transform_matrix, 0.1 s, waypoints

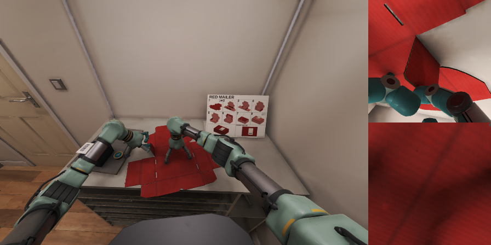R 591 -3 14, 0 0 -100, -99 -13 0, 142, tips 0 -82 146, 72 42 146, -71 42 147. L 617 168 75, 31 -42 -85, -3 89 -46, 18, tips 0 -12 139, 17 -9 109, -17 -9 109. Base. Camera 107 -5 634, 79 -7 -61, -9 -100 0
right matrix: 0.133 -0.991 0.001 0.591 -0.991 -0.133 0.003 -0.003 -0.002 -0.002 -1.000 0.014; gripper: 0.142; thumb: 0.000 -0.082 0.146; index: 0.072 0.042 0.146; middle: -0.071 0.042 0.147
left matrix: -0.951 -0.034 0.306 0.617 -0.168 0.889 -0.425 0.168 -0.258 -0.456 -0.852 0.075; gripper: 0.018; thumb: 0.000 -0.012 0.139; index: 0.017 -0.009 0.109; middle: -0.017 -0.009 0.109
base: 0.000 0.000 0.000

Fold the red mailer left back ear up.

right matrix: 0.126 -0.992 0.003 0.589 -0.992 -0.126 0.001 -0.005 0.000 -0.004 -1.000 0.000; gripper: 0.134; thumb: 0.000 -0.082 0.147; index: 0.068 0.038 0.148; middle: -0.070 0.037 0.148
left matrix: -0.955 -0.032 0.294 0.624 -0.153 0.905 -0.397 0.122 -0.253 -0.425 -0.869 0.062; gripper: 0.017; thumb: 0.000 -0.009 0.140; index: 0.016 -0.009 0.109
base: 0.000 -0.001 0.001
